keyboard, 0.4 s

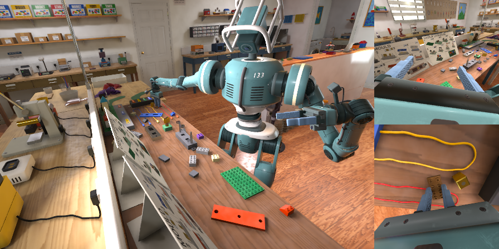R -280 564 1515, -1 100 1, -75 -1 67, 25. L 302 281 563, -98 12 14, 17 27 95, 110. Base. Camera 583, -3 45 89, 100 6 0

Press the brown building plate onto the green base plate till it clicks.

R> a16 r24 s19 x25 L> d12 f38 x26
